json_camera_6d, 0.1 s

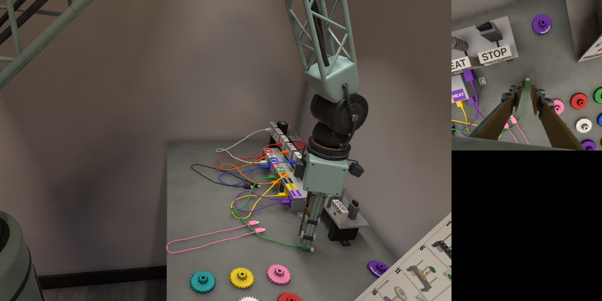R 207 215 763, -7 89 45, -22 43 -88, 26. Base. Camera 573, 8 -89 -45
{"arm": {"position": [0.207, 0.215, 0.763], "rotation": [0.972, 0.166, -0.168, -0.224, 0.425, -0.877], "gripper": 0.026}, "base": [0.000, 0.000, 0.000]}

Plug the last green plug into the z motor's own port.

{"arm": {"position": [0.204, 0.235, 0.772], "rotation": [0.972, 0.165, -0.167, -0.224, 0.427, -0.876], "gripper": 0.026}, "base": [0.000, 0.000, 0.000]}
